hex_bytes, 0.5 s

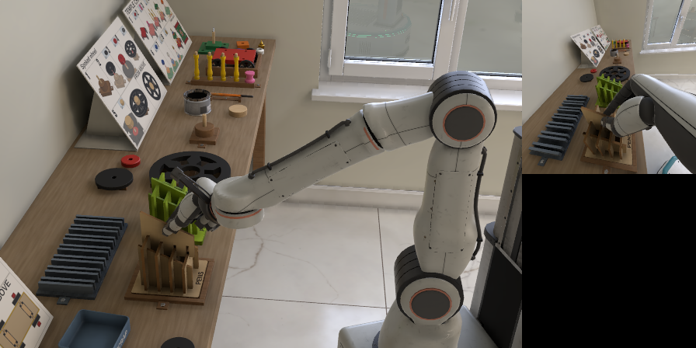R -181 872 1226, -64 75 16, 22 -2 98, 0, tips 21 56 176, 24 76 178, 9 64 89, -15 61 79, -31 59 72. Base. Camera 1023, 1 52 86, 100 -1 0

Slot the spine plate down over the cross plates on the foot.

79D7F3878800800800FF3800800800800800800800800800800800800800800800800800800
